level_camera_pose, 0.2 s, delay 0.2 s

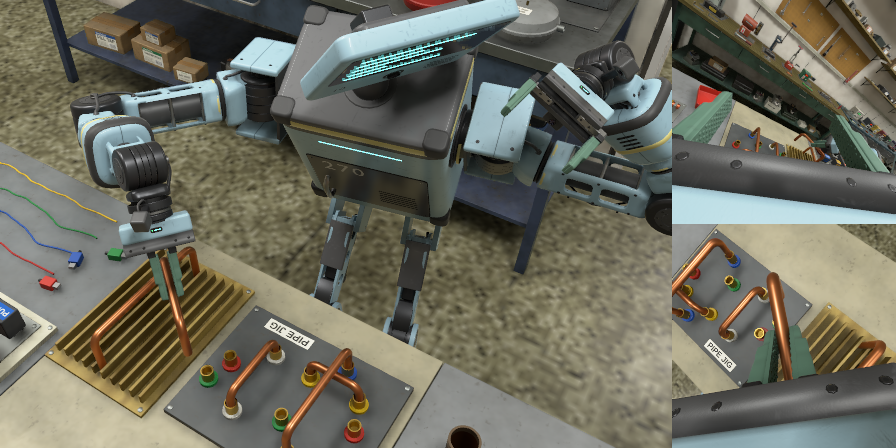R -263 870 714, 20 81 -55, -94 0 -35, 14. L 300 602 783, -64 7 -76, -71 -42 56, 110. Base. Camera 1064, 1 71 71, 100 -1 0
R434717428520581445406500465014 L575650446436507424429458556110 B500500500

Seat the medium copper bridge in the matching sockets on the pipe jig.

R448718418536581454422499438000
